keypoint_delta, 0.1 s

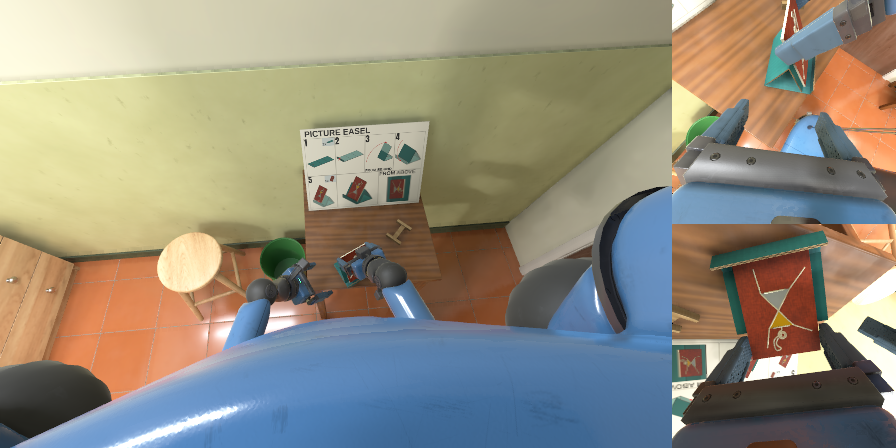R 59 849 315, -33 77 55, -85 0 -52, 94. L -53 868 239, 59 73 35, 52 0 -86, 94. Base. Camera 1701, 0 89 45, 100 0 0

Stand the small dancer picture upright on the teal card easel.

R501496498500500500500501500 L500500500 B500500500
